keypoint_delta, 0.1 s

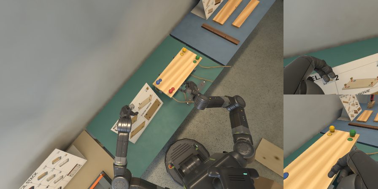R 156 1052 396, -60 75 28, 43 0 91, 17, tips 15 24 125, 15 69 126, 7 44 74, -10 41 66, -22 39 60. L -184 975 216, 44 86 25, 79 -25 -56, 45, tips 15 -17 124, 24 -76 125, 7 -77 125, -10 -40 66, -21 -39 59. Base. Camera 2162, -12 94 32, 99 13 0

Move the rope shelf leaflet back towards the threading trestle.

R506497494501499506498499497t500499500i500501500m500500500r500500500l501501500 L506495494499501501499500501i500500500r500500500l500500499 B457488500
